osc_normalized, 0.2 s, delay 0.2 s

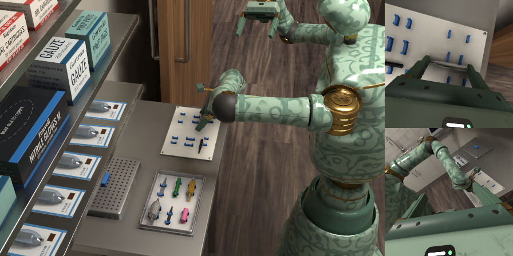R 406 -93 324, 4 88 -48, 96 -16 -21, 110. L 550 48 15, 50 7 -86, 14 -99 0, 89. Camera 116 1461 1189, 24 -73 -63, -95 -32 0

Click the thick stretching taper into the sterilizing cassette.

[0.000, 0.000, 0.000, 0.000, 0.000, 0.000, -1.00, 0.002, 0.004, 0.121, 0.007, 0.001, -0.015, -0.44]
